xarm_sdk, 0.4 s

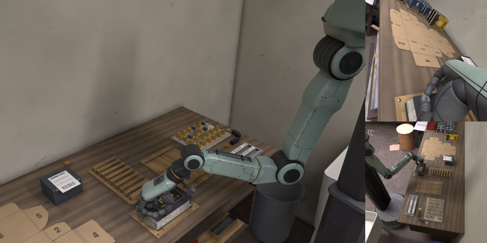R 317 494 50, 0 0 -100, 50 87 0, 4, tips 22 39 128, 25 70 130, 8 53 82, -13 48 73. Base. Camera -426 928 899, 71 -51 -48, -57 -82 3
arm.set_servo_cartesian([316.7, 494.3, 49.7, -179.8, -0.2, 150.3])
arm.set_gripper_position(30)
arm.move_thumb(22.0, 38.5, 128.1)
arm.move_index(25.2, 70.5, 130.4)
arm.move_middle(8.2, 53.0, 81.9)
arm.move_ring(-13.3, 48.2, 73.2)
base.move(0.0, 0.0, 0.0)

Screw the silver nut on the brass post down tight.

arm.set_servo_cartesian([315.1, 492.8, 48.5, -179.9, -0.1, 121.6])
arm.set_gripper_position(0)
arm.move_thumb(23.8, 48.2, 123.8)
arm.move_index(26.6, 59.9, 125.1)
arm.move_middle(8.2, 53.0, 76.3)
arm.move_ring(-13.3, 50.0, 68.1)
